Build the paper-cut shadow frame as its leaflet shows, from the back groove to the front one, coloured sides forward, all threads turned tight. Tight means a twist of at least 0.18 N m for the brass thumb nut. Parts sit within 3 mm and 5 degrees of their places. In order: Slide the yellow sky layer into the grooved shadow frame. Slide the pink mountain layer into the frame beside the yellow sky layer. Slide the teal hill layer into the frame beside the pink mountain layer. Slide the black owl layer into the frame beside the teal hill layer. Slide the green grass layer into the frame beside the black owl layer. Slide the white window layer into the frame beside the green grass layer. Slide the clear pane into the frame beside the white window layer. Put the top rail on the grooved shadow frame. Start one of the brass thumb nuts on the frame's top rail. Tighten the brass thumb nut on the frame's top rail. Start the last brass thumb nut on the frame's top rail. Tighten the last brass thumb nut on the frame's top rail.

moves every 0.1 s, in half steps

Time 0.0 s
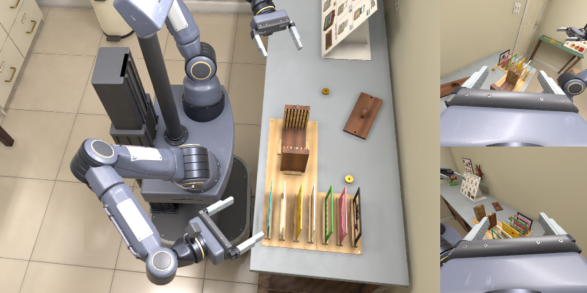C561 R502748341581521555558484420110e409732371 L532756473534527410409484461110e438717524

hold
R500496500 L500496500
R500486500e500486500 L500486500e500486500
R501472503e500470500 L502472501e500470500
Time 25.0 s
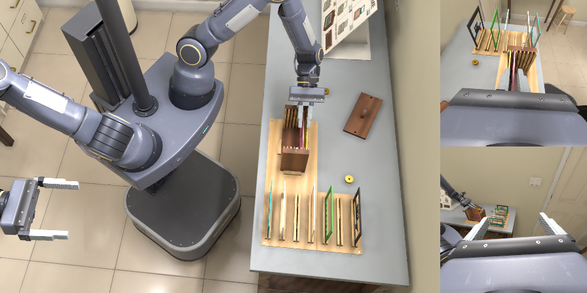C561 R409714333598521501504484401110e349697411 L550804436491557418401500510023e526699486

hold
hold
hold
L496474495
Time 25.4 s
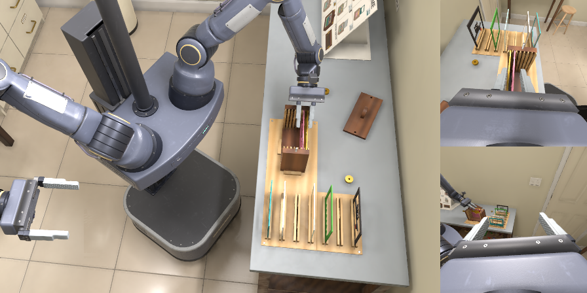C561 R410714333598521501504484401110e349697411 L550804436491557418401500510028e526699486

L490452486
L472452462501500498500
L454468435503500499500
L444480419503500499500
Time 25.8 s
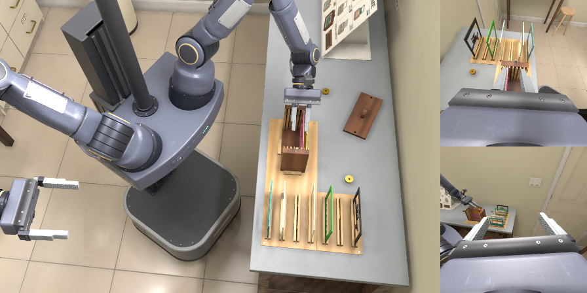C561 R409714333598521501504484401110e349697411 L545796428492557419401500510028e518692486

L442490415503500499500
L445494417503500499500
L443496416503500499500
L443496416503500499500
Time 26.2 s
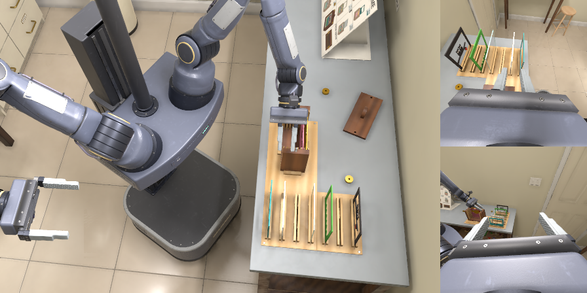C561 R409714333598521501504484401110e349697411 L531794407492560420401500510028e514689481

L444498419e487496455
L452504422503500499500e494504448
L465514431e504512447
L480518448
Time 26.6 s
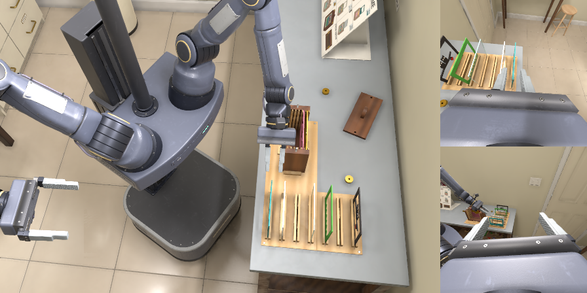C561 R409714333598521501504485401110e349697411 L522796391492561421401500511028e513690471

L492518466
L498510484
L499502497
hold
hold
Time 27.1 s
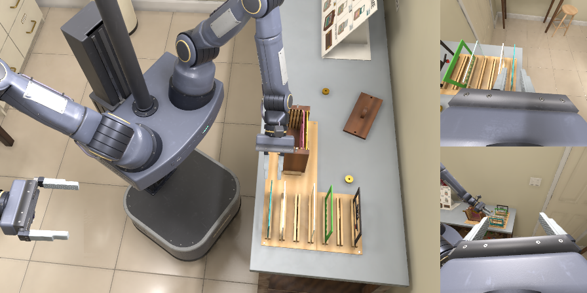C561 R409714333598521501504485401110e349697411 L522798388492561421401500510028e514692466

hold
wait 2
L498514482
L497530462
L494542448
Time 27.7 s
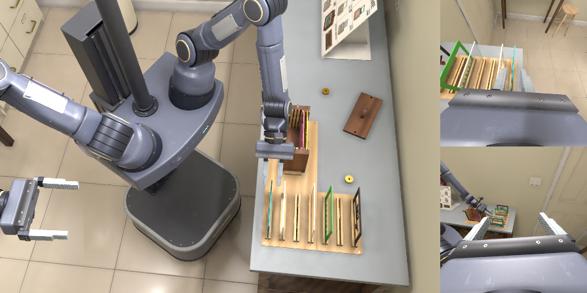C561 R409714333598521501504484401110e349697411 L521801384492561421401500511028e516695462

L494542448
L494534455
L496526466
L497514483
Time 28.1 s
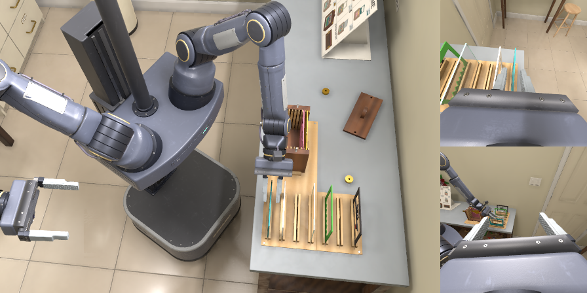C561 R409714333598521501504485401110e349697411 L520810373492561421401500510028e518702451

hold
L501498503
L501498503500500500472
hold
hold
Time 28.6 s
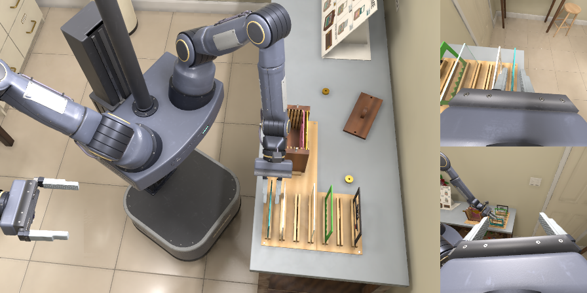C561 R409714333598521501504485401110e349697411 L520810373492561421401500511018e518702450

hold
hold
hold
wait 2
L501474503
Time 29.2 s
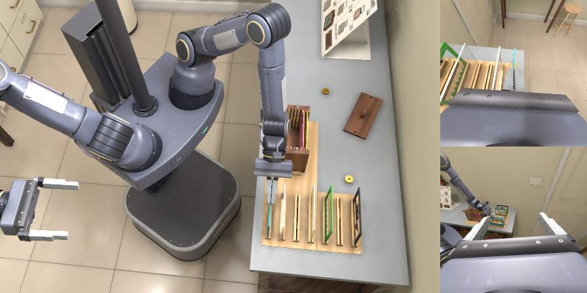C561 R409714333598521501504485401110e349697411 L520810373492561421401500510002e518702450

L501446503
L499416502
L499402502
L499392502e460446570
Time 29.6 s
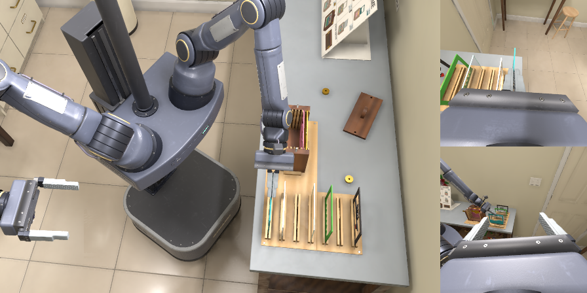C561 R409714333598521501504485401110e349697411 L520797373492561421401500510002e513693461

L501388506e449448565
L505392518
L514402533
L526426561
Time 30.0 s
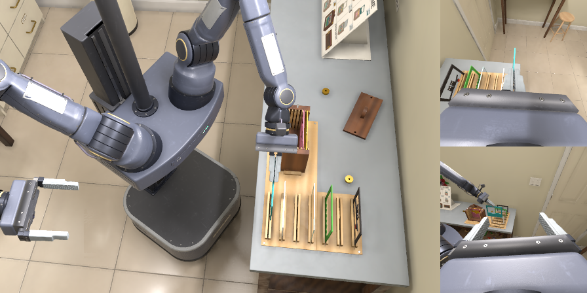C561 R409714333598521501504485401110e349697411 L522772376492561421401501510002e502683474

L537454585
L543480601
L543494604
L543500604
